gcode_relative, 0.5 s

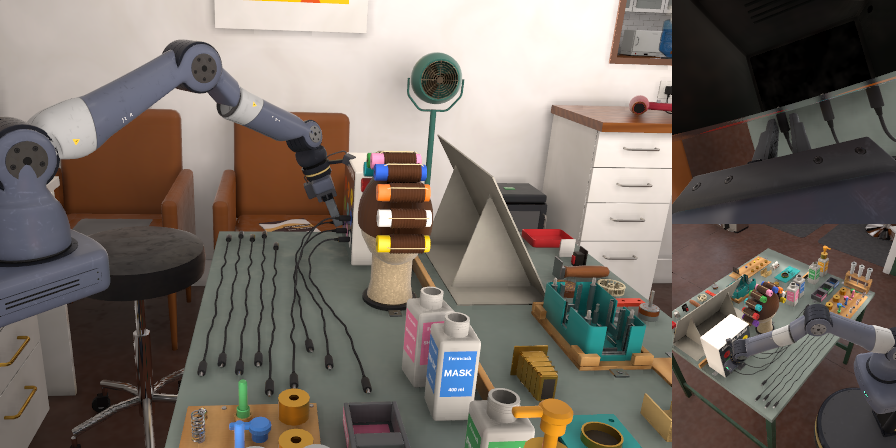R 740 -178 59, 26 -29 -92, -74 -67 0, 19. Base. Camera -438 -1042 545, 76 56 -32, 60 -80 4

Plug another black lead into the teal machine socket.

G91 G1 X-8.2 Y8.3 Z23.3 A-0.1 B-0.3 C4.0 S18.8
M100 (base) -0.1 0.1 0.0
